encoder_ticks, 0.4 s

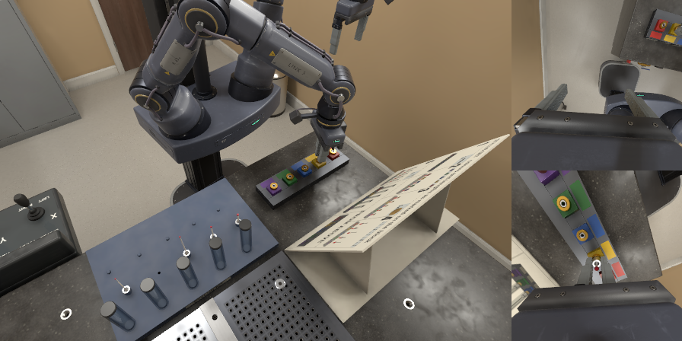R joints -33 50 1 85 -21 58 166, 464 47 60, 0 0 -100, -87 50 0, 14. L joints -13 -10 -11 109 -22 82 5, 311 302 239, 0 0 -100, 0 -100 0, 110. Torso joints 495. Base. Camera 762 -464 664, -48 43 -77, 67 74 0
1678,2616,2061,3013,1810,2712,3941,14,1900,1931,1919,3288,1794,2987,2107,110,495,0,0,2048

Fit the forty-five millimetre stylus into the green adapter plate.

1682,2614,2066,3011,1807,2719,3920,25,1900,1931,1919,3287,1794,2986,2107,110,495,0,0,2048
